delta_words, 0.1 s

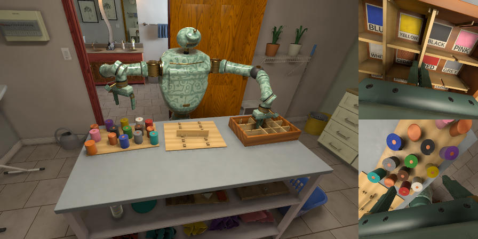R -308 460 880, 0 100 1, -90 -1 43, 110. L 539 617 914, 0 100 0, -98 0 -20, 4. Base. Camera 1492, 1 53 85, 100 -2 0

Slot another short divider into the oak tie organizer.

R right 0 L down 6 close 4 B500500500
